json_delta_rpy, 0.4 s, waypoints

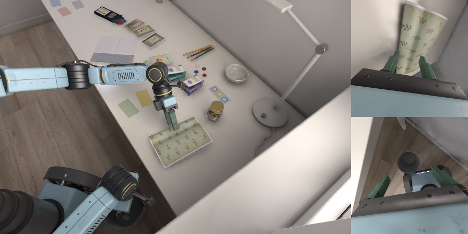R 449 120 -9, 0 0 -100, 0 -100 0, 110. L 539 407 45, 38 -50 -78, 46 -63 63, 53. Camera 597 0 758, -6 53 -85, 98 18 4

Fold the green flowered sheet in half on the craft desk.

{"right": {"position": {"x": -0.1, "y": 0.0, "z": -0.1}}, "left": {"position": {"x": -12.0, "y": 16.4, "z": 30.3}, "rotation": {"roll": 19.2, "pitch": -11.3, "yaw": -31.0}, "grip": 1.00}}
